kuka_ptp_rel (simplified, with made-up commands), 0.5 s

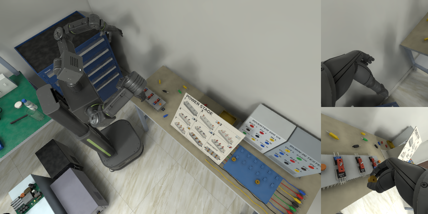R joints 129 11 -131 137 80 -75 158, 373 -99 101, 0 0 -100, 77 -64 0, 17, tips 13 23 104, 18 52 105, 3 53 105, -10 47 102, -23 49 92. L joints 147 78 -117 119 90 -81 40, 448 330 313, 0 0 -100, -100 0 0, 81, tips 13 10 103, 18 -89 104, 3 -90 105, -11 -90 102, -24 -88 86. Torso joints 674. Base. Camera 174 -779 1211, 21 42 -88, 83 -56 -7

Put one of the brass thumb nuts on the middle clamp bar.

R: PTP_REL {A1 0.35, A2 3.41, A3 -2.98, A4 -0.35, A5 -8.71, A6 4.25, A7 -10.09}
R: GRIP(1.9)
L: PTP_REL {A1 0.02, A2 -0.08, A3 0.02, A4 0.06, A5 0.01, A6 -0.03, A7 0.12}
